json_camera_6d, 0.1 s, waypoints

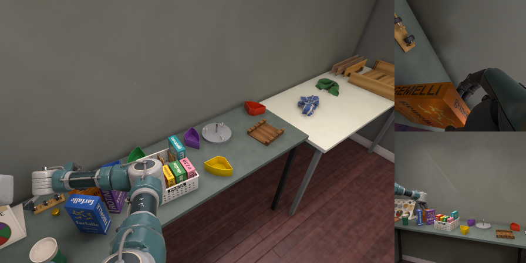R -460 202 944, 39 46 80, -63 -50 59, 49, tips 15 15 124, 23 79 126, 7 79 125, -10 40 67, -21 39 59. Base. Camera 921, -1 -76 -65
{"arm": {"position": [-0.460, 0.202, 0.944], "rotation": [-0.670, 0.737, -0.095, -0.633, -0.499, 0.592], "gripper": 0.049, "thumb": [0.015, 0.015, 0.124], "index": [0.023, 0.079, 0.126], "middle": [0.007, 0.079, 0.125], "ring": [-0.010, 0.040, 0.067], "little": [-0.021, 0.039, 0.059]}, "base": [0.000, 0.000, 0.000]}

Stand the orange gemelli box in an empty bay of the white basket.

{"arm": {"position": [-0.460, 0.207, 0.949], "rotation": [-0.677, 0.730, -0.096, -0.624, -0.501, 0.599], "gripper": 0.049, "thumb": [0.015, 0.015, 0.124], "index": [0.023, 0.078, 0.126], "middle": [0.007, 0.079, 0.125], "ring": [-0.010, 0.040, 0.067], "little": [-0.021, 0.039, 0.059]}, "base": [0.000, 0.001, 0.000]}
